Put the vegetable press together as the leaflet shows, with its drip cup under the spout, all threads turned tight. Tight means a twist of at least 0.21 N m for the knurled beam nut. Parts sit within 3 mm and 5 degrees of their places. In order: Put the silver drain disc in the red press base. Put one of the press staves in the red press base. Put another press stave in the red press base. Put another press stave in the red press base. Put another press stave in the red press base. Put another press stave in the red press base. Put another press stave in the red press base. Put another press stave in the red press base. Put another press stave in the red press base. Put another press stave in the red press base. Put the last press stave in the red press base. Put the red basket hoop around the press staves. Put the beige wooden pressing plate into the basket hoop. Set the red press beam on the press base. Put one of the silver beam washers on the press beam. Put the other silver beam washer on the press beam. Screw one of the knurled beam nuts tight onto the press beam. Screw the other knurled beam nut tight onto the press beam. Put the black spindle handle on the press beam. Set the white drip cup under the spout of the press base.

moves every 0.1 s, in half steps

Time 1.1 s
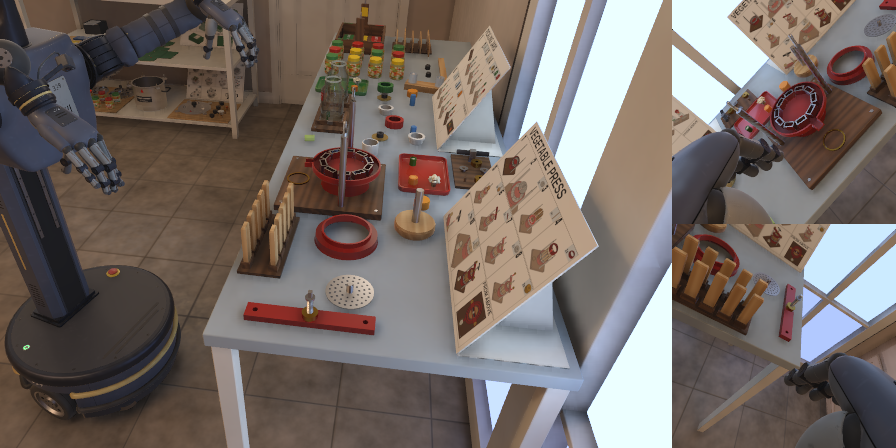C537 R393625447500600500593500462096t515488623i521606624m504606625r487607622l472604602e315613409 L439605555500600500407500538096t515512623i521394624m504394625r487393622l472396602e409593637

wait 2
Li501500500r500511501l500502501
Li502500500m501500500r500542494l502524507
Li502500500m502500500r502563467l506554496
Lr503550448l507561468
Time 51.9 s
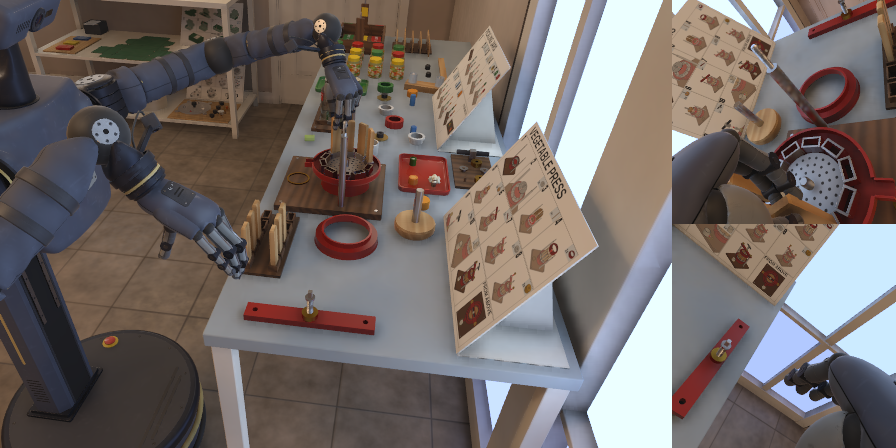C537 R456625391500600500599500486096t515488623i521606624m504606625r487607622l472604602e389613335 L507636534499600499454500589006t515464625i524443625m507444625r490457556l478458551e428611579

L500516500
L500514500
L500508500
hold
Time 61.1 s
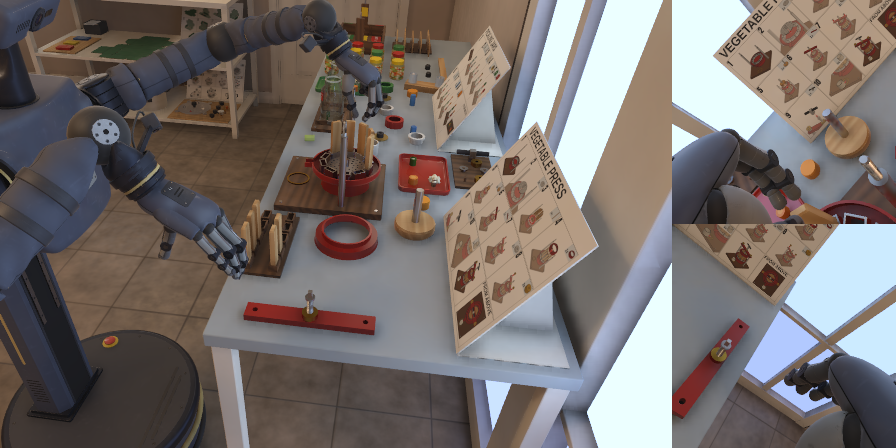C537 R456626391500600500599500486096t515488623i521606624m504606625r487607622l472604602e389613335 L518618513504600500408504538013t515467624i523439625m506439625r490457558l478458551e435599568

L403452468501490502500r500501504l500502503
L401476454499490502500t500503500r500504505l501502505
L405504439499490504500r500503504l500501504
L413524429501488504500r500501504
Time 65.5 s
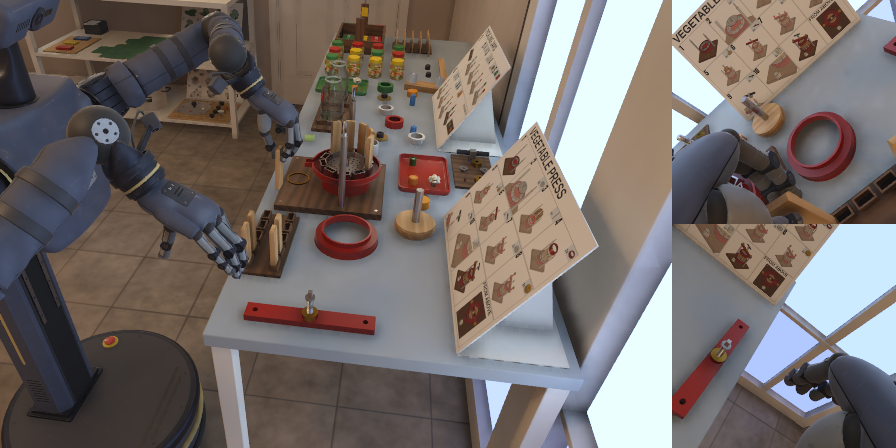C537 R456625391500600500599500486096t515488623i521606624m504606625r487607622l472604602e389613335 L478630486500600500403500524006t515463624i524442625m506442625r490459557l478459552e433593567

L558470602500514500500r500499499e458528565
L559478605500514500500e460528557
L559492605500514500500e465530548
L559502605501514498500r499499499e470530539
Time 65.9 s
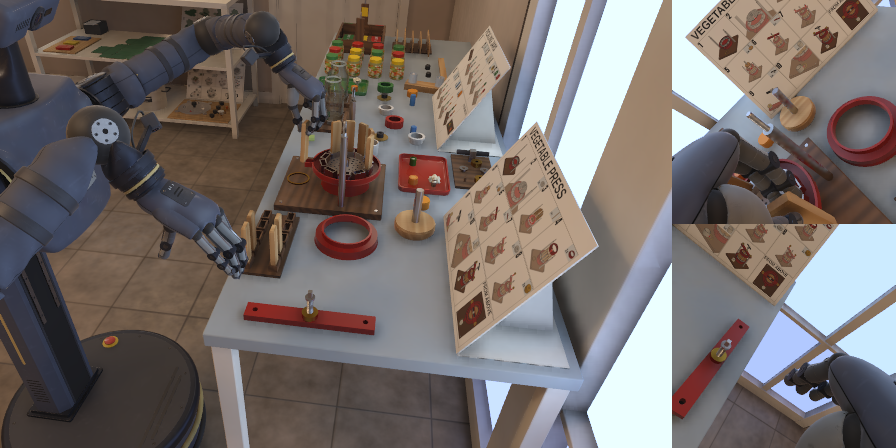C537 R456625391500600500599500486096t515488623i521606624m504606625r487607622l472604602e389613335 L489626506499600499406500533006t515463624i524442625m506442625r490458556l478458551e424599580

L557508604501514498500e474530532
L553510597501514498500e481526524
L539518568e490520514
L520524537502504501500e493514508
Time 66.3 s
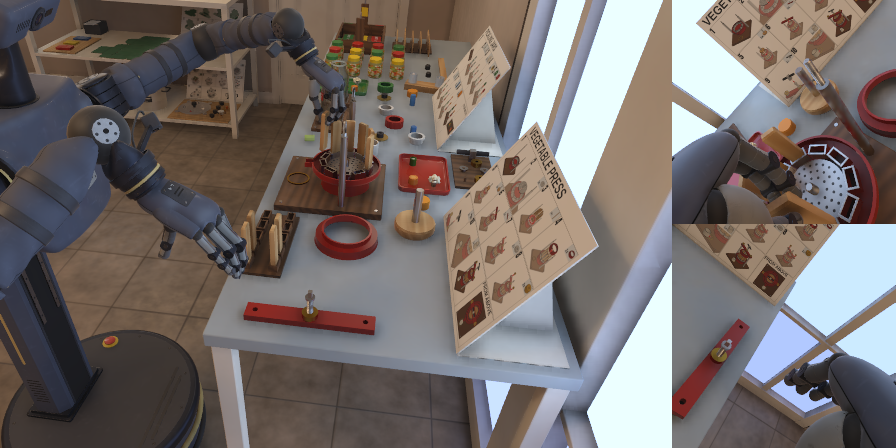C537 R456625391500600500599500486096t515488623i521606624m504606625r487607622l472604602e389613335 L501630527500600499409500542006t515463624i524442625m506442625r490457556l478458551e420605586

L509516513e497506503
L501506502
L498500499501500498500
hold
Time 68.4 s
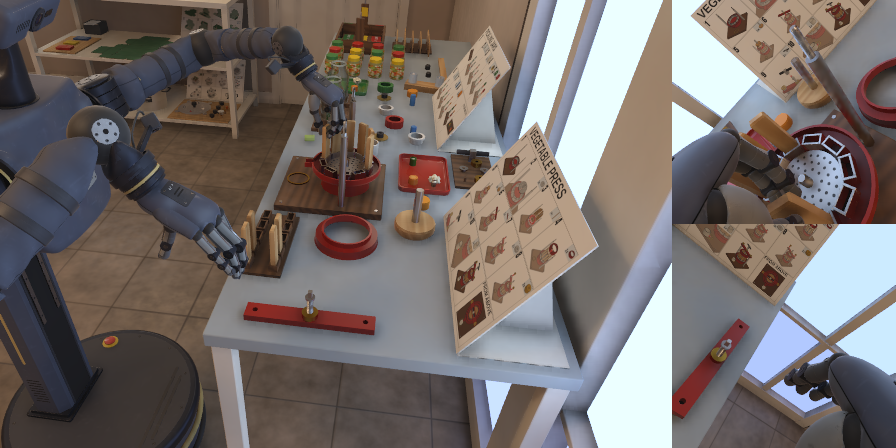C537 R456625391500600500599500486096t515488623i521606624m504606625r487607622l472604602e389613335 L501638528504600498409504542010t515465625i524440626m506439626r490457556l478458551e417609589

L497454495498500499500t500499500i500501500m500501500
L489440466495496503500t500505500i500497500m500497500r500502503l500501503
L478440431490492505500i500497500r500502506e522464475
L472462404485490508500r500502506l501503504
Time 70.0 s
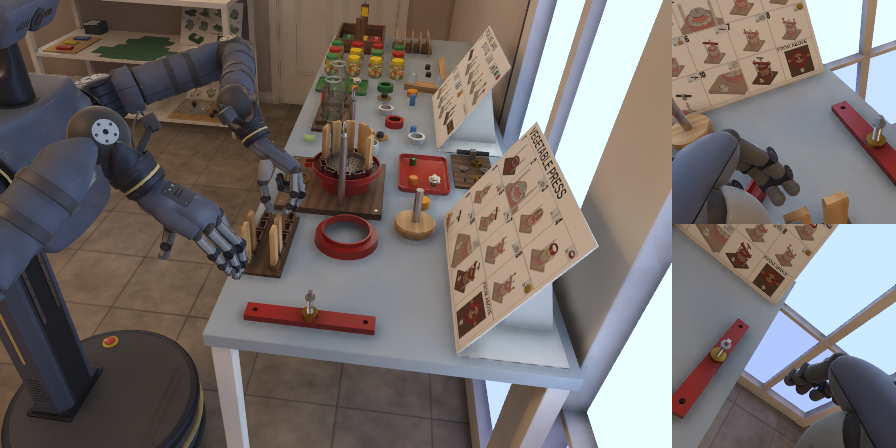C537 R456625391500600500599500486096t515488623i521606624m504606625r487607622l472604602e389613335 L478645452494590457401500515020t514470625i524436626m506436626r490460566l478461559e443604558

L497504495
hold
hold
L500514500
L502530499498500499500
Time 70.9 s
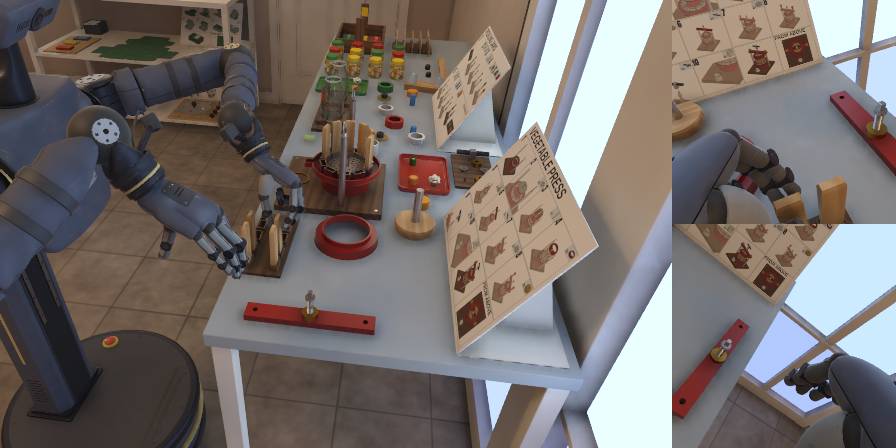C537 R456625391500600500599500486096t515488623i521606624m504606625r487607622l472604602e389613335 L478653452494590456401500515012t515467625i524440626m506440626r490460566l478461559e444609557

Lt500494500i500506500m500506500
Lt500496500i500506500m500506500
Lt500497499i499502499m500502499
Lt501491497i499503498m500503498r500500499l501500499
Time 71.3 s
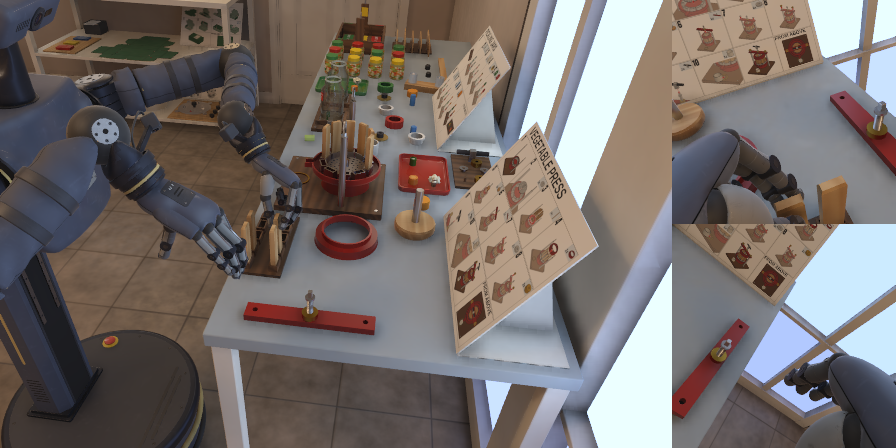C537 R456625391500600500599500486096t515488623i521606624m504606625r487607622l472604602e389613335 L478653452494590456401500514007t515466626i524444626m506444627r490460566l478461559e444609557

Lt501486495i499504498m500504497r500500497l501500497
Lt501486495i499506498m500505497
Lt501488496r500500497
Lr500500497l501499497
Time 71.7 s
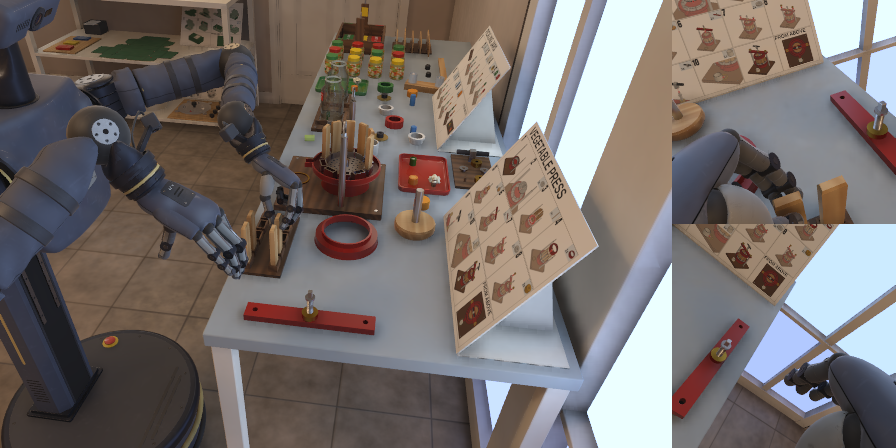C537 R456625391500600500599500486096t515488623i521606624m504606625r487607622l472604602e389613335 L478653452494590456401500514005t515463624i524443626m507443626r490460563l479461556e444609557

Lm499506497
L500496500r500500497
L500476500r500499497l500500498
L499452504500498500500e493470502
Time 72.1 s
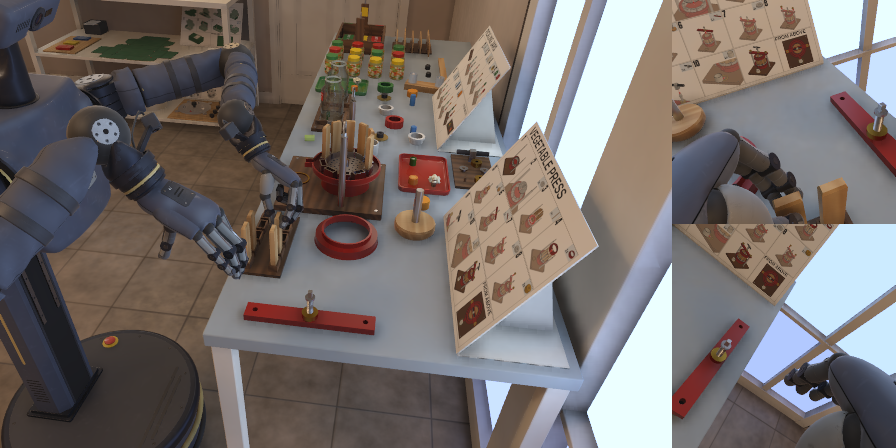C537 R456625391500600500599500486096t515488623i521606624m504606625r487607622l472604602e389613335 L478651452494590456401500514005t515463624i524443626m506443625r490460559l479460553e444608557

L498436527500484500500e484458512
L499430554500468500500r500499498l500499499
L500440579500452500500
L502456594502442501500
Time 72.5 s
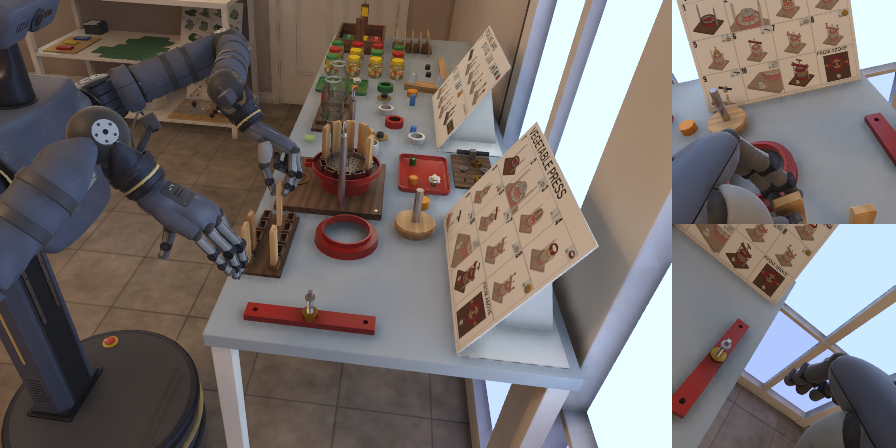C537 R456625391500600500599500486096t515488623i521606624m504606625r487607622l472604602e389613335 L478637463504589456400501492005t515463624i524443626m506443625r490459557l479459552e439600562

L504462601501438502500r500499499l500499499e470470533
L504464601499436502500e469468528
L507466598500436500500
L514470594502436501500
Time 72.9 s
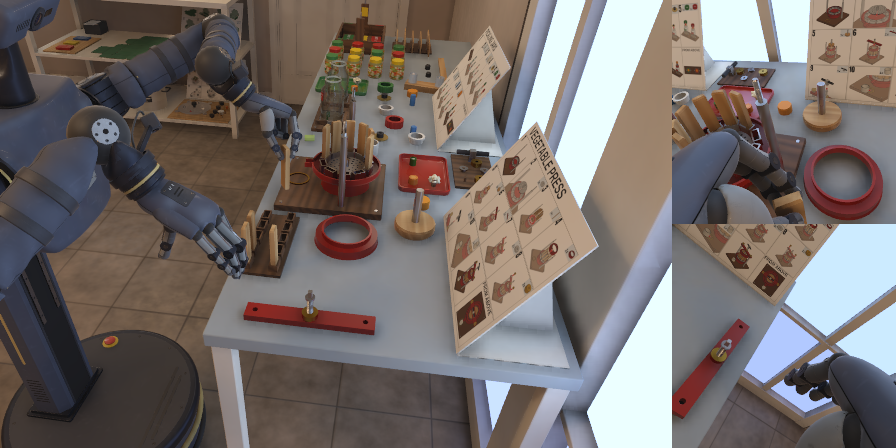C537 R456625391500600500599500486096t515488623i521606624m504606625r487607622l472604602e389613335 L480629485524589461415500447005t515463624i524443626m506443625r490458556l478458551e432594569

L527476585502434501500
L540482576501434502500
L564492560501436502500e513480470
L585502546502438501500e521470448
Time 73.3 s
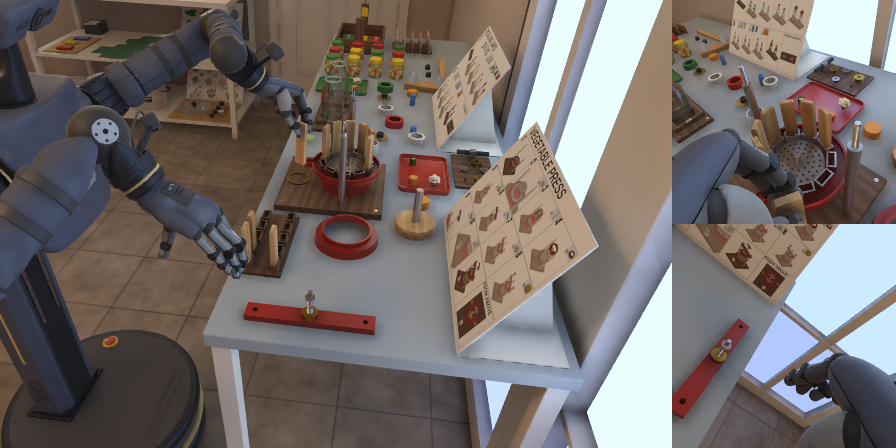C537 R456625391500600500599500486096t515488623i521606624m504606625r487607622l472604602e389613335 L489625502538590477449499414005t515463624i524443626m506443625r490458556l478458551e433591566

L600512527502442499500e535480429
L605520512502450499500e545498417
L580530505502464501500e536512435
L545532503500480500500
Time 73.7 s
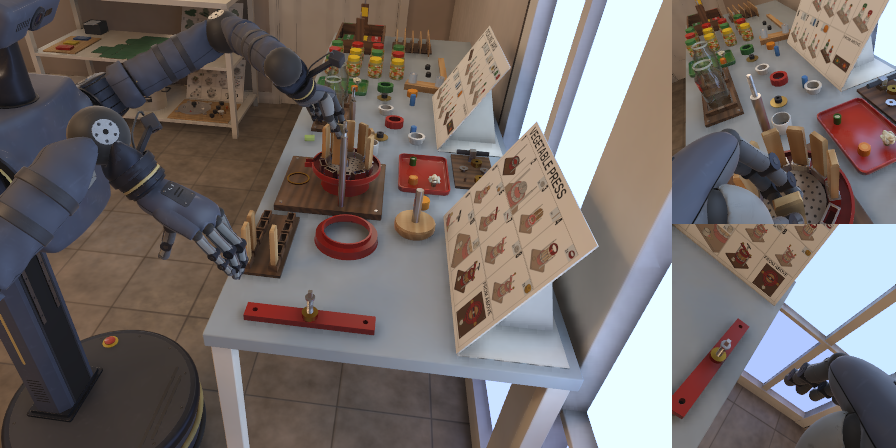C537 R456626390500600500599500486096t515488623i521606624m504606625r487607622l472604602e389613335 L510629507543590492483499401005t515463624i524443626m506443625r490458556l478458551e440589551

L518520503501492498500
hold
hold
hold
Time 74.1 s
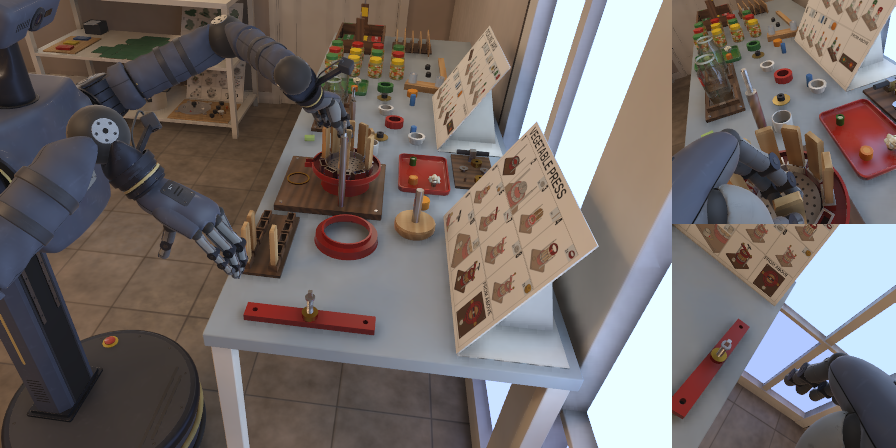C537 R455625391500600500599500486096t515488623i521606624m504606625r487607622l472604602e389613335 L512631507544590494487500401005t515463624i524443626m506443625r490458556l478458551e442590550

hold
hold
L500508500503498497500
L500516500506498495500
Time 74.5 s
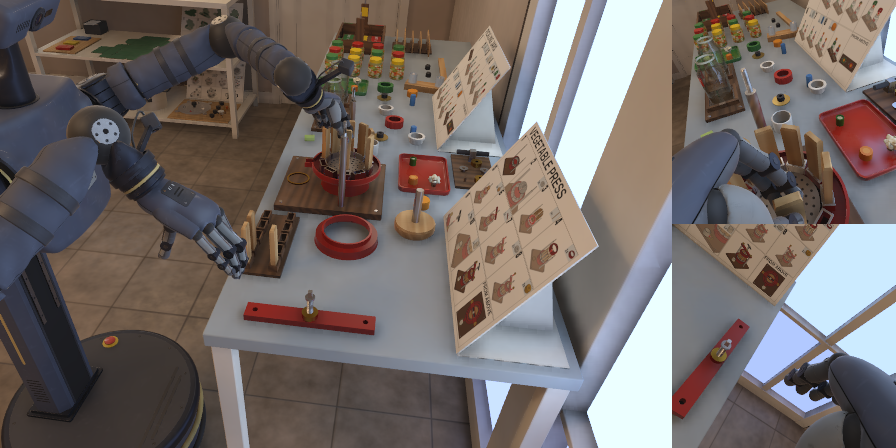C537 R456625391500600500599500486096t515488623i521606624m504606625r487607622l472604602e389613335 L512632507544589495487501401005t515463624i524443626m506443625r490458556l478458551e442591549

L500518500506498495500
L500518500
L500518500
L499518502
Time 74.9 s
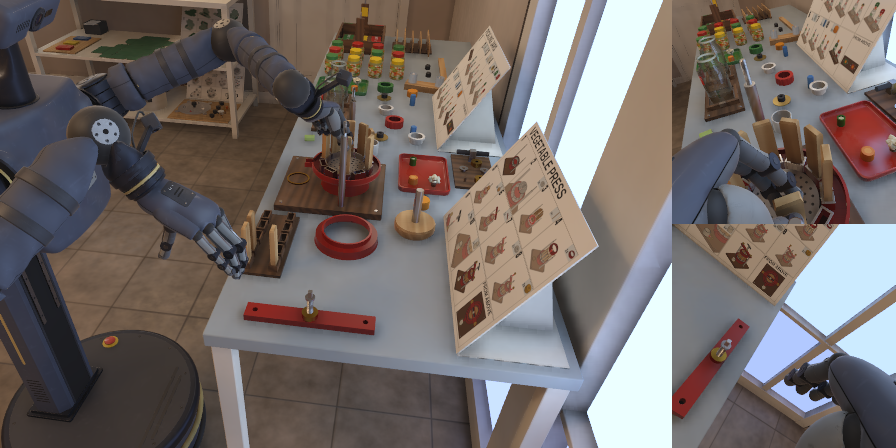C537 R456625391500600500599500486096t515488623i521606624m504606625r487607622l472604602e389613335 L512636507546589498488503401005t515463624i524443626m506443625r490458556l478458551e443593549

L499518502
L500514500
L500508500
hold
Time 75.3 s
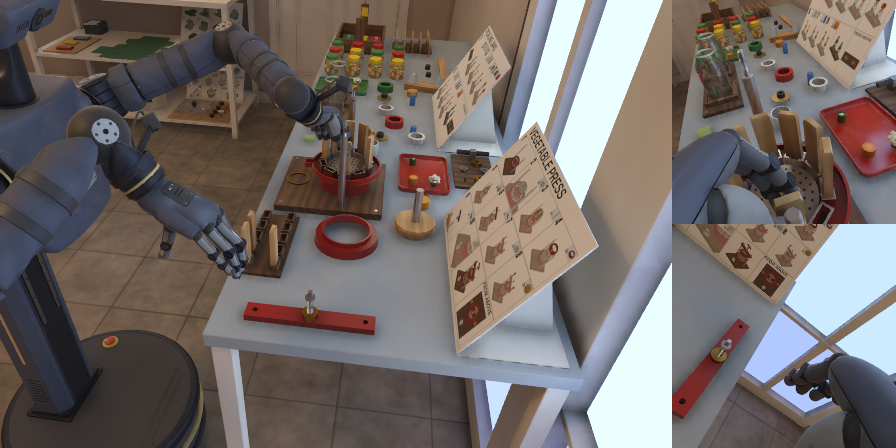C537 R456625391500600500599500486096t515488623i521606624m504606625r487607622l472604602e389613335 L512639507546589498488503401005t515463624i524443626m506443625r490458556l478458551e443594549

hold
hold
Lt501492497i499505498m500504498r500499499
L500500500t500497499i500502499m500501499r500499500
Lt500501500i500499500m500499500r500501500
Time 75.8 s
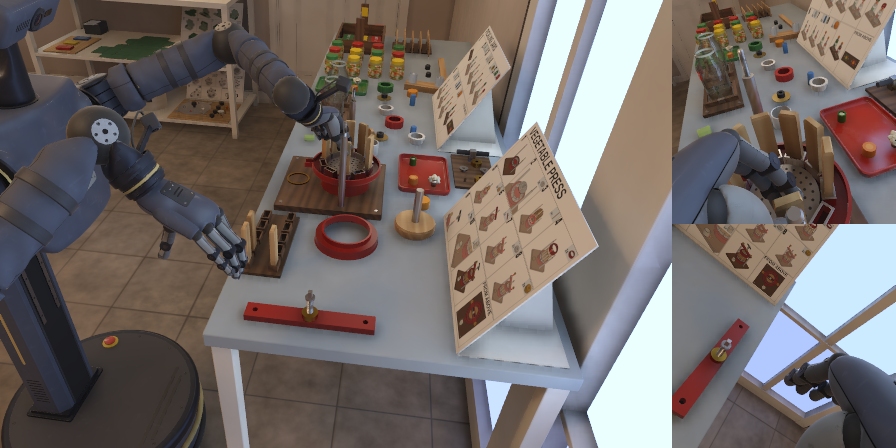C537 R455625391500600500599500486096t515488623i521606624m504606625r487607622l472604602e389613335 L512639507546589498488503401006t515464624i524443626m506443625r490457556l478458551e443594549

L500496500t500502500i500497500m500498500r500501500
L500480500t500503500i500496500m500497500
L496458501500502500500t500504500i500496500m500496500
L475438501499510502500t500503500i500496500r500501502l500501501e478462517
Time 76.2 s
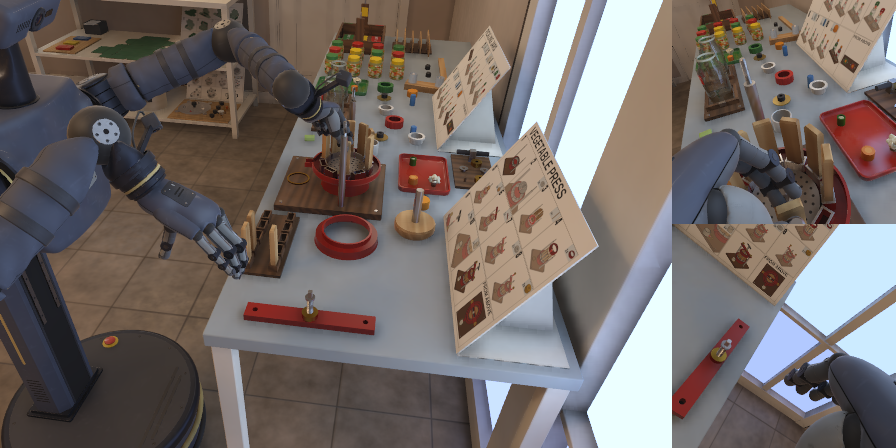C537 R456625391500600500599500486096t515488623i521606624m504606625r487607622l472604602e389613335 L512634507546589497488503401013t515467625i524439626m506439625r490458556l478458551e442592550

L449426504500520506500t500503500i500497500m500497500r500501504l501503503e459440532
L422430504502532509500t500502500m500498500l501502505e444438550
L403446503502542513500r500501506e435448560
L403468488506548516500l500500502e444466555
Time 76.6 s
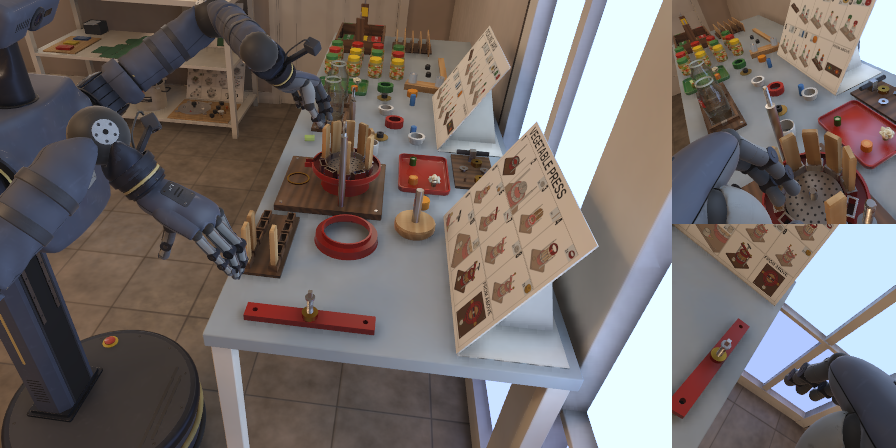C537 R455625391500600500599500486096t515488623i521606624m504606625r487607622l472604602e389613335 L496620507539591488465503406019t515470624i524436626m506436625r491460561l479461555e431580560

L414484473508554517500r499500504l500500502e462486539
L430502453508556515500r499500502e481496522
L444518436510556515500r500500502l500500502
L453530424513556514500l500500502
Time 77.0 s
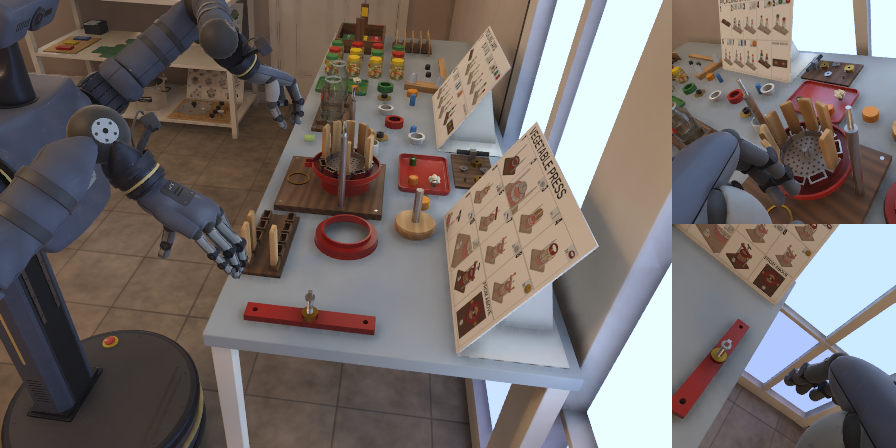C537 R456625391500600500599500486096t515488623i521606624m504606625r487607622l472604602e389613335 L479620498522596482430503428019t515470625i524436626m506436625r490460565l479461558e426578565

L461540418513556512500
L469546412513556512500
L473550407514556510500
L474554405515556506500
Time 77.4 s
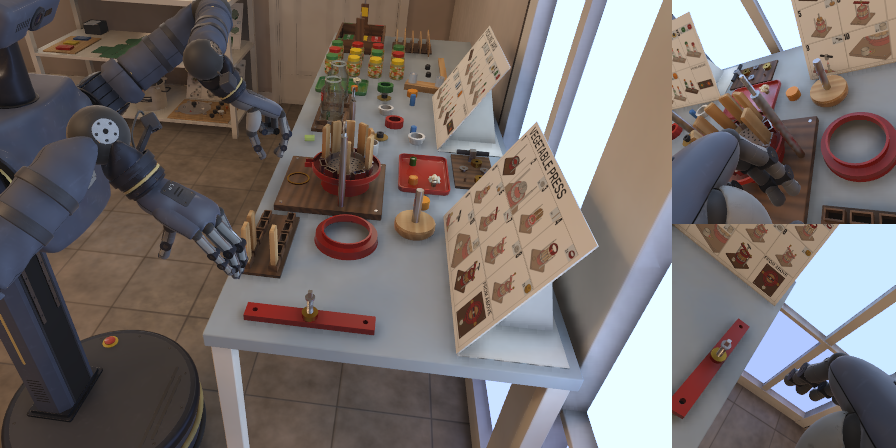C537 R456625391500600500599500486096t515488623i521606624m504606625r487607622l472604602e389613335 L472628481508599486409502459019t515470625i524436626m506436625r490460566l478461559e433580556

L476554405513556504500
L477552408513552504500
L479548417514548502500
L483540437510536501500
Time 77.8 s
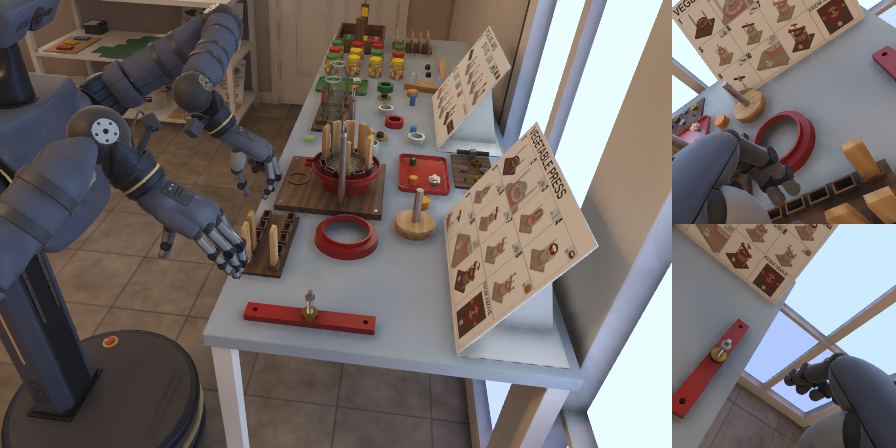C537 R456625391500600500599500486096t515488623i521606624m504606625r487607622l472604602e389613335 L466642459500600498400500504019t515470625i524436626m506436625r490460566l478461559e441583542

L490528462504522499500
L494514484500510500500
L499504496
L500500500500500500500e496494499
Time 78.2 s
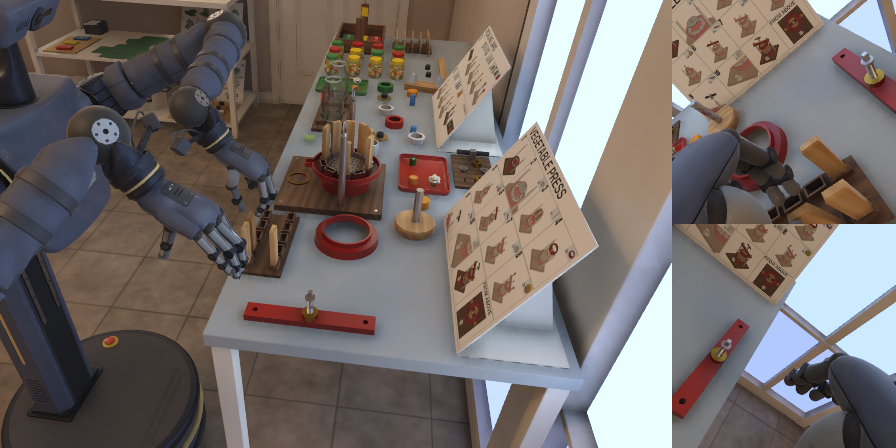C537 R456625391500600500599500486096t515488623i521606624m504606625r487607622l472604602e389613335 L464645454500600500401500514019t515470625i524436626m506436625r490460566l478461559e443585538

hold
hold
hold
hold
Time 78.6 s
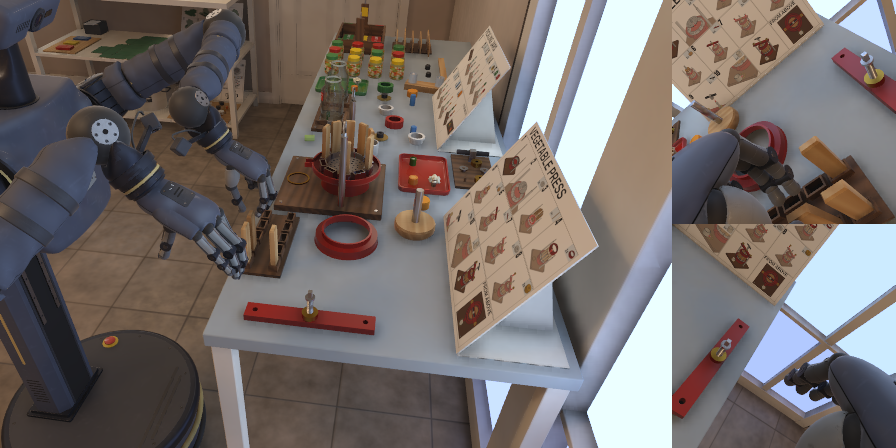C537 R456625391500600500599500486096t515488623i521606624m504606625r487607622l472604602e389613335 L464645454500600500401500514019t515470625i524436626m506436625r490460566l478461559e442584538

hold
L502500501
hold
hold
L499498502
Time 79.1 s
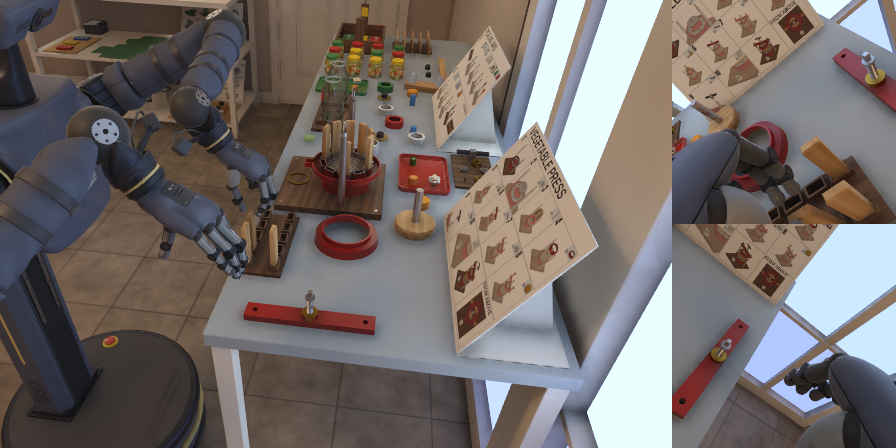C537 R456625391500600500599500486096t515488623i521606624m504606625r487607622l472604602e389613335 L465645454500600500401500514019t515470625i524436626m506436625r490460566l478461559e443584538

hold
L498508499
L496522499
L496532499
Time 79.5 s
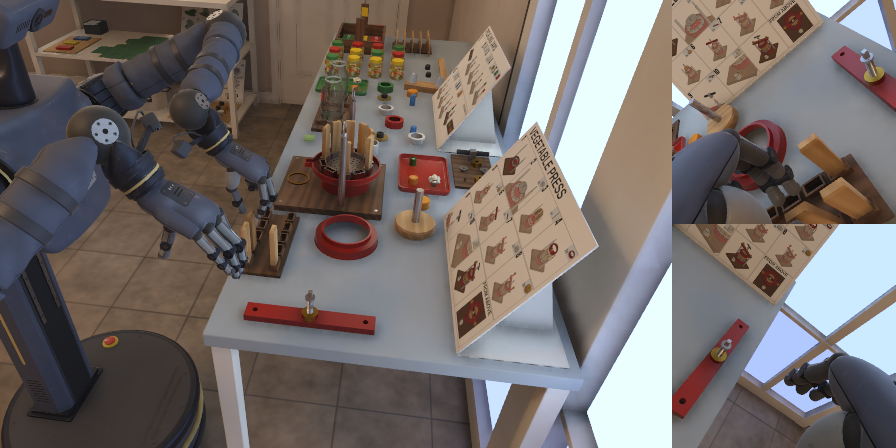C537 R456625391500600500599500486096t515488623i521606624m504606625r487607622l472604602e389613335 L464647454500600500401500514019t515470625i524436626m506436625r490460566l478461559e443585537

L498534499
L498526501t500495500i499506500m500505500
hold
L500502500t500495500i500507500m500505500
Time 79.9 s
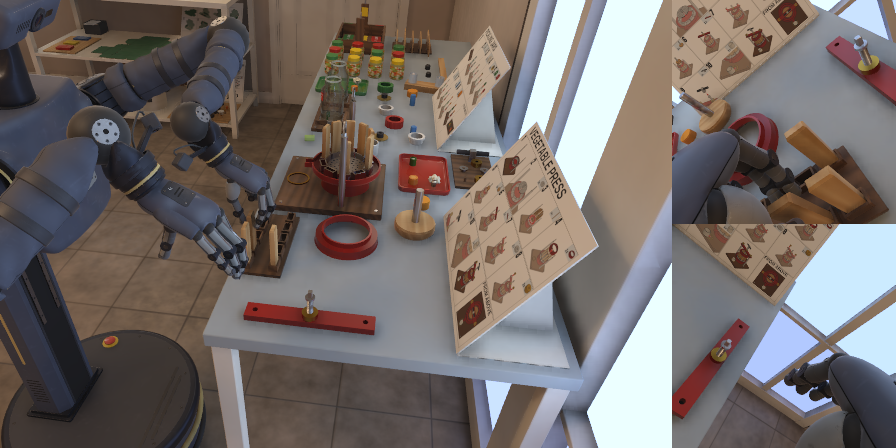C537 R456625391500600500599500486096t515488623i521606624m504606625r487607622l472604602e389613335 L464653454500600500401500514012t515467625i524440626m506440625r490460566l478461559e444588537

Lt500495500i500506500m500505500
Lt500495500i500506500m500505500
Lt500498499i500503499m500501499
Lt501493497i499503498m500502498r500500499
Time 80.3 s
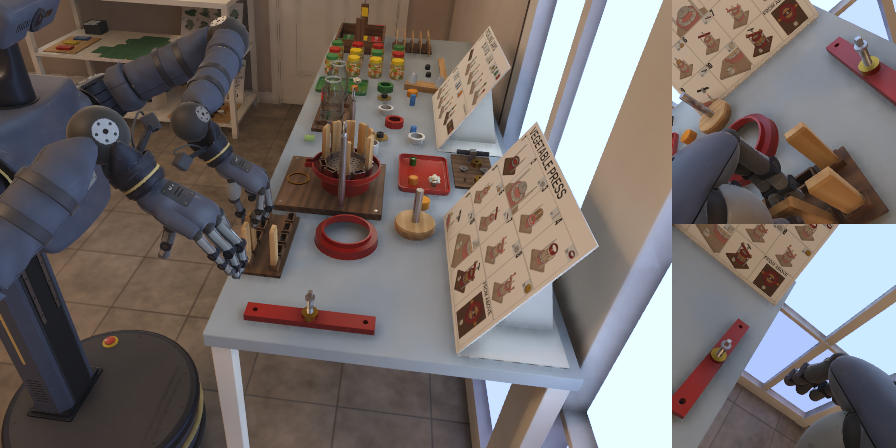C537 R456625391500600500599500486096t515488623i521606624m504606625r487607622l472604602e389613335 L464653454500600500401500514007t515466625i524445626m506443626r490460566l478461559e444588537

Lt501488496i499504498m500503498r500500497l501499498
Lt502487496i499506498m500505498
Lr500500497l501499497
Li498507497m500506497r500500497
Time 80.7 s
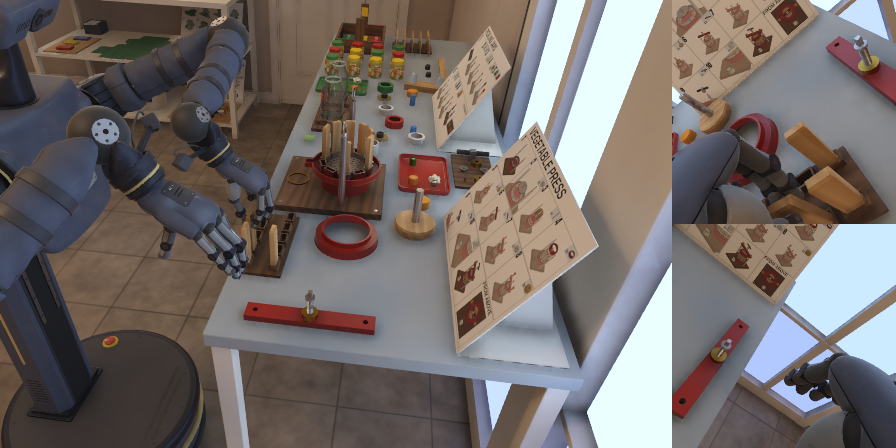C537 R456625391500600500599500486096t515488623i521606624m504606625r487607622l472604602e389613335 L464653454500600500401500514006t515464624i525444626m506442625r490460563l479460557e444588537

Ll500500498
Lr500500497l500500498
hold
L500486500m499505498r500499497l500499498
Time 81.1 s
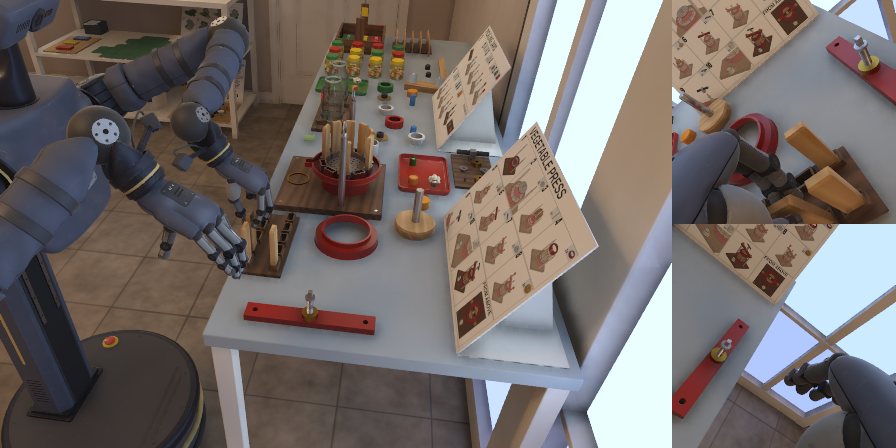C537 R456625391500600500599500486096t515488623i521606624m504606625r487607622l472604602e389613335 L464653454500600500401500514006t515464624i524444625m507443625r491460560l479460554e444588537

L500466500
L507444510500504500500l500499498e483474522
L517426528500510500500i499506498r499499498l500499498e476474547
L532424553500520500500e472490575
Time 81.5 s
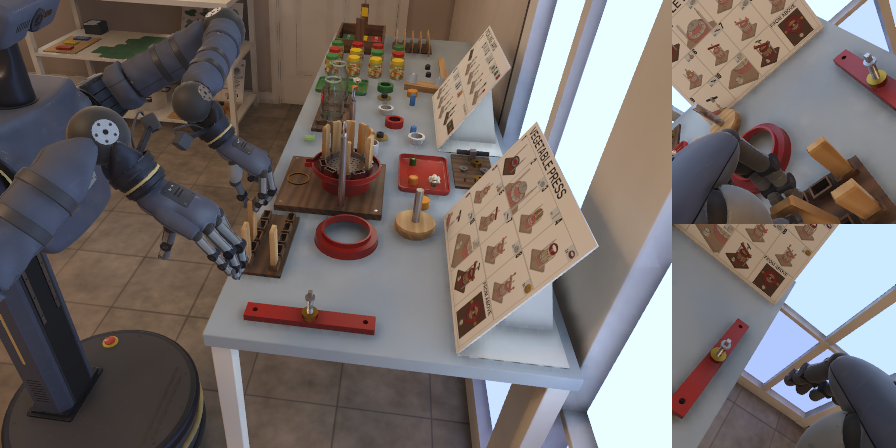C537 R456625390500600500599500486096t515488623i521606624m504606625r487607622l472604602e389613335 L466641456500600500402500518006t515464624i524444625m506443625r490459557l478458552e441584542

L548434577500530500500e469510597
L559440590500534500500r500498499e466524603
L560444593500536500500e465530592
L562444589500536500500e468530574
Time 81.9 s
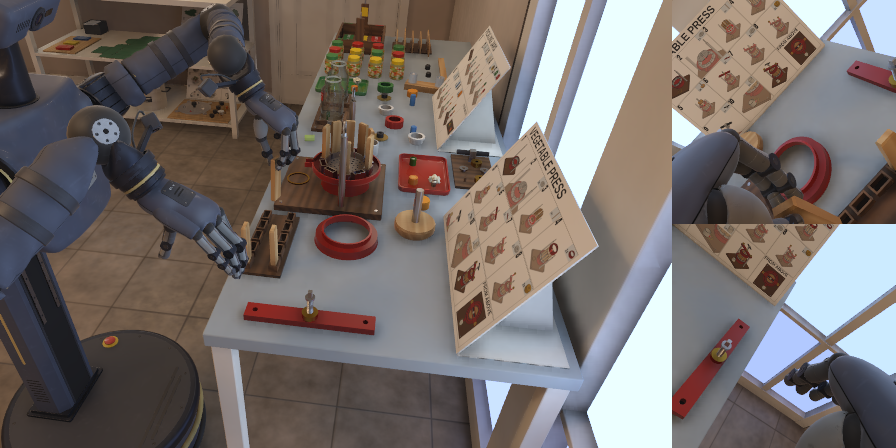C537 R456625391500600500599500486096t515488623i521606624m504606625r487607622l472604602e389613335 L478628475500600500409500541006t515464624i524444625m506443625r490457556l478458551e434588563

L562442587500536500500
L567442586500536500500
L571444583501536498500
L578444577501538498500
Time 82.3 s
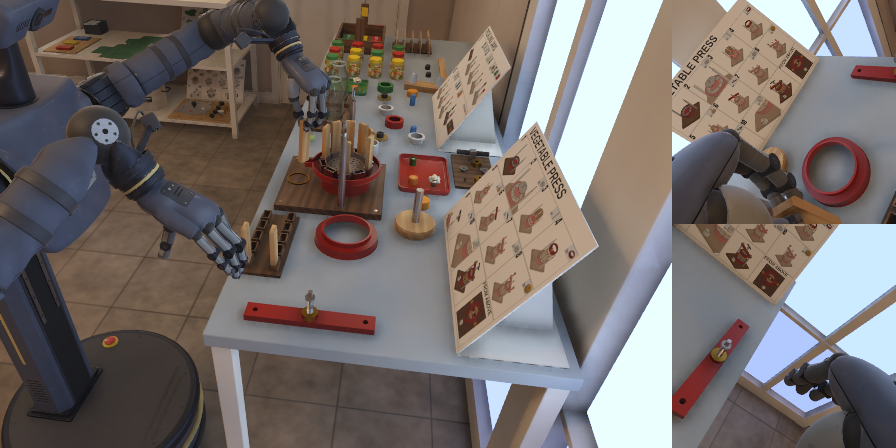C537 R456625391500600500599500486096t515488623i521606624m504606625r487607622l472604602e389613335 L492615494500600499423500564006t515464624i524444625m506443625r490457556l478458551e430593571

L582442568502538501500
L583450551502534501500
L578466533501528498500e536484435
L574478526501522498500
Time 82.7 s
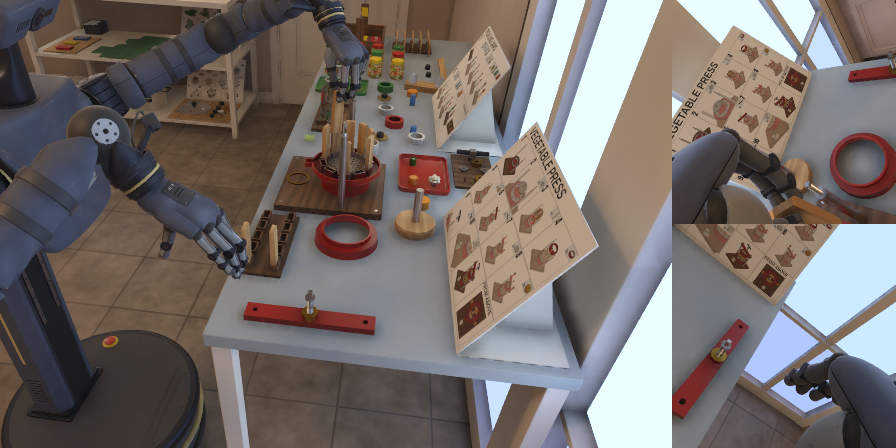C537 R456625391500600500599500486096t515488623i521606624m504606625r487607622l472604602e389613335 L510605505499600499442500581006t515464624i524444625m506443625r490457556l478458551e437592561

L563500520501518498500
L548534514501516498500
L532558511502510499500
L517568507
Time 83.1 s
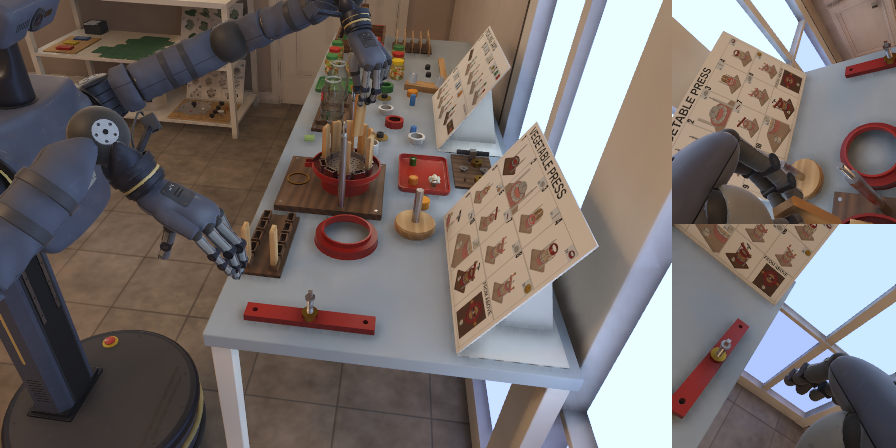C537 R456625391500600500599500486096t515488623i521606624m504606625r487607622l472604602e389613335 L521610509500600500452500588006t515464624i524444625m506443625r490457556l478458551e443594550

L503572503501500498500
L499574502e495536538
L500568500e495530530
L500556500e495528524
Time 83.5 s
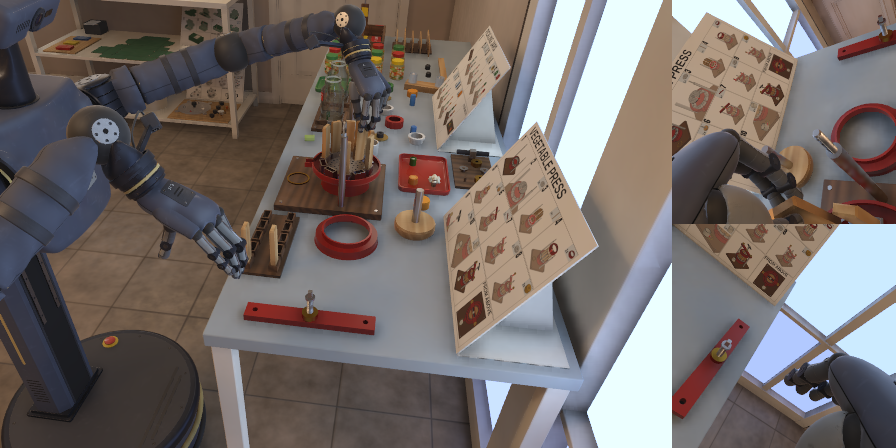C537 R456625391500600500599500486096t515488623i521606624m504606625r487607622l472604602e389613335 L521626509500600500452500588006t515464624i524444625m506443625r490457556l478458551e442602557

L498536499e497520516
L500516500e498510506
Le501498498
hold
